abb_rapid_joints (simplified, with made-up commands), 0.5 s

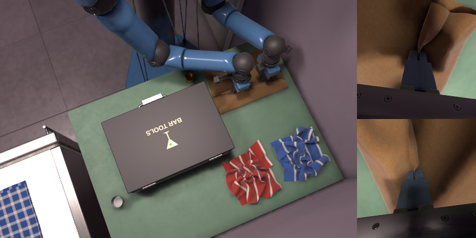R joints -56 19 89 -5 -104 -36, 363 171 23, 11 0 -99, -99 -2 -11, 2. L joints 20 -14 127 3 -103 -108, 360 303 23, 18 1 -98, 98 2 18, 2. Torso joints 632. Base. Camera 674 -210 1339, -21 8 -97, 37 93 0
T_ROB_R: MoveAbsJ [-56.2,18.7,89.0,-5.2,-104.1,-36.1], v10, fine, tool0;
T_ROB_R: g_MoveTo 1.9;
T_ROB_L: MoveAbsJ [19.7,-14.2,126.8,3.2,-102.6,-107.7], v10, fine, tool0;
T_ROB_L: g_MoveTo 2.1;
Set_torso [631.7];
Set_base [0.0,0.0,0.0];

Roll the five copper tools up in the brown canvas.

T_ROB_R: MoveAbsJ [-56.9,18.4,91.2,-5.3,-106.1,-35.6], v30, fine, tool0;
T_ROB_R: g_MoveTo 20.0;
T_ROB_L: MoveAbsJ [20.5,-15.2,129.5,3.7,-104.0,-108.2], v30, fine, tool0;
T_ROB_L: g_MoveTo 20.1;
Set_base [-0.1,0.0,0.0];
